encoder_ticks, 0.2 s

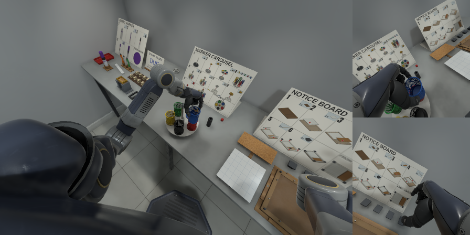R joints 32 54 53 84 5 -104 -53, 418 -580 223, 23 14 -96, 93 -33 17, 41, tips 15 8 124, 15 85 125, 6 44 74, -10 40 66, -21 39 60. L joints 36 42 -46 102 52 -90 6, 487 99 211, -14 -22 -97, -85 52 1, 31, tips 15 -14 124, 16 -78 125, 7 -44 63, -10 -42 57, -22 -41 51. Torso joints 608. Base. Camera 101 27 680, 55 23 -81, 39 -92 0
2413,2659,2649,3005,2105,864,1449,41,15,8,124,15,85,125,6,44,74,-10,40,66,-21,39,60,2453,2522,1520,3206,2637,1021,2111,31,15,-14,124,16,-78,125,7,-44,63,-10,-42,57,-22,-41,51,608,0,0,2048

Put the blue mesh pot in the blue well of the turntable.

2413,2659,2649,3005,2105,864,1449,41,15,8,124,15,85,125,6,44,74,-10,40,66,-21,39,60,2421,2594,1554,3063,2682,1055,2030,16,16,-30,122,17,-62,123,7,-45,63,-10,-42,57,-21,-41,52,608,0,0,2048
